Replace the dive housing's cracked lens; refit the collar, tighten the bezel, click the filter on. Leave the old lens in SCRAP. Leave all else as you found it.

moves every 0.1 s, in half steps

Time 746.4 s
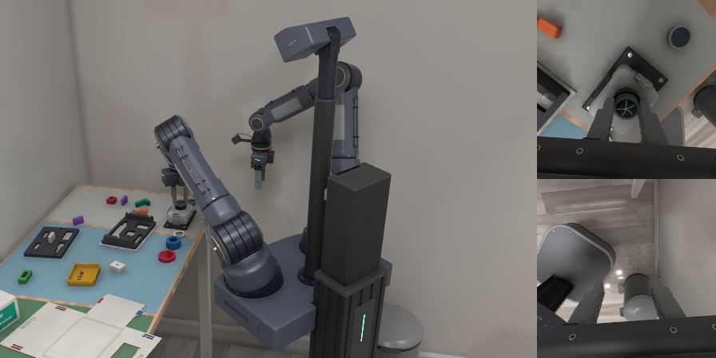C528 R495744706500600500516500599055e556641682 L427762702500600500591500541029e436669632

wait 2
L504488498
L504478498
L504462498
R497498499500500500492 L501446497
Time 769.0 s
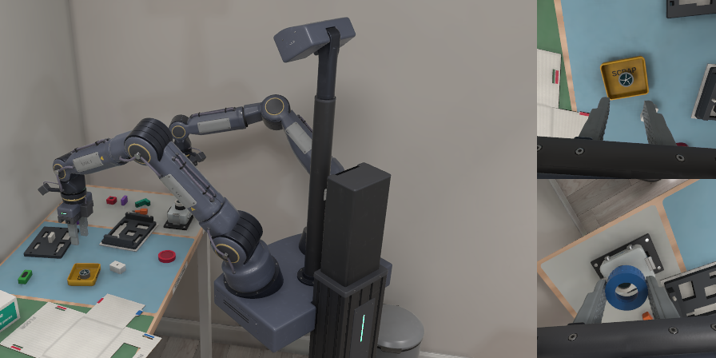C528 R430749699500600500451500413047e507675698 L367745614500600500524500597040e429651580

R503498507
hold
hold
R493518505
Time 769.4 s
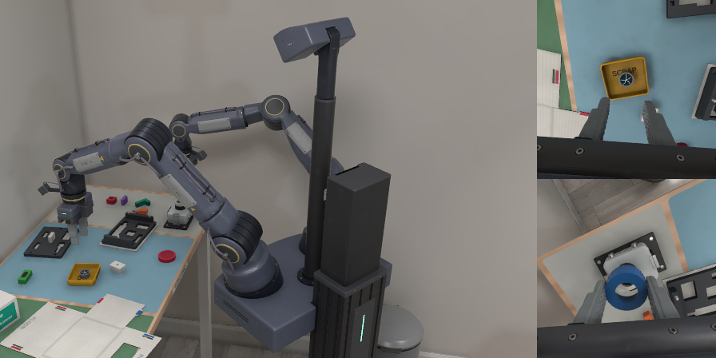C528 R430749700500600500452500412047e507676699 L367745614500600500524500597040e429651580

R486536508500498500500
R488540507
R493530505
R499520503
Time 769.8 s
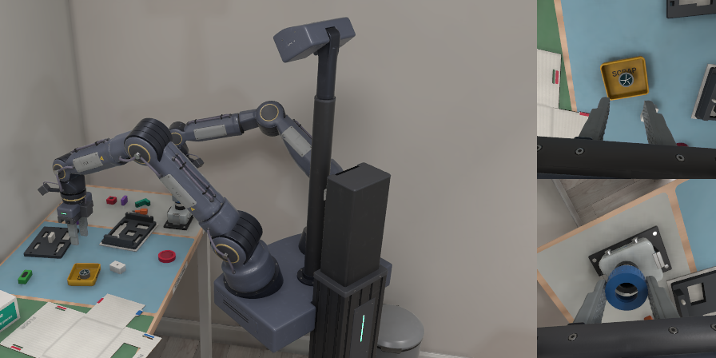C528 R427757702500600500453500412047e504681699 L367745614500600500524500597040e429651580

R502516499
R504512498e499514507
R503510501
R503506501
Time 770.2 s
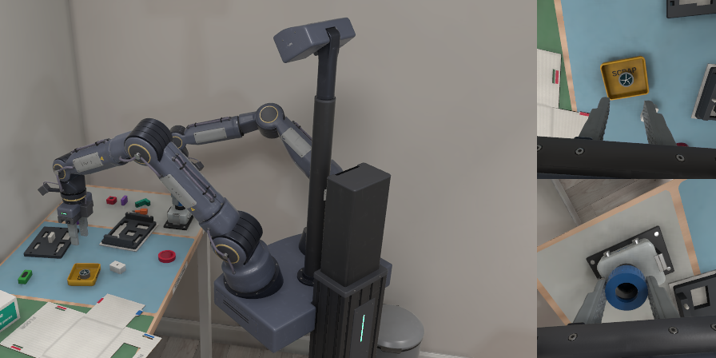C528 R427760702500600500453500412047e504683700 L367745614500600500524500597040e430652580

hold
hold
hold
R502504499
R504510498
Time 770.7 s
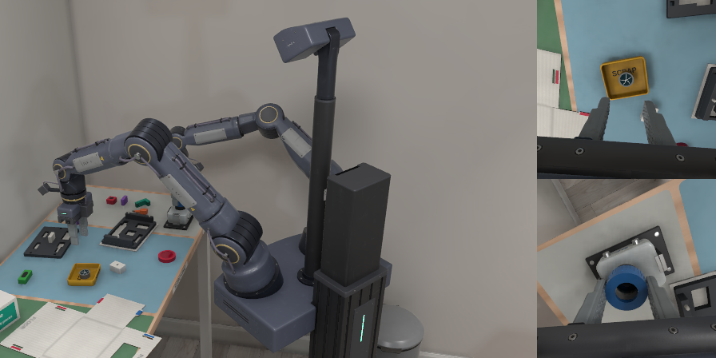C528 R427761702500600500453500412047e503683700 L367745614500600500524500597040e430652580

R504512500
R503510501
R502506499
hold
hold
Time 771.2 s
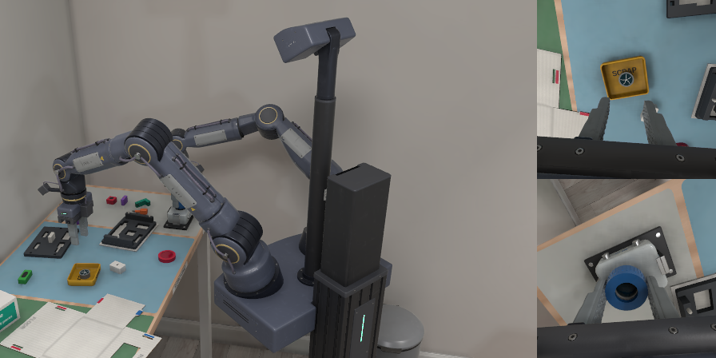C528 R427762702500600500453500412047e503684700 L367745614500600500524500597040e430652580

R503502501500528500500
R503502501500558500500
R503502501500582500500
R503502501500596500500
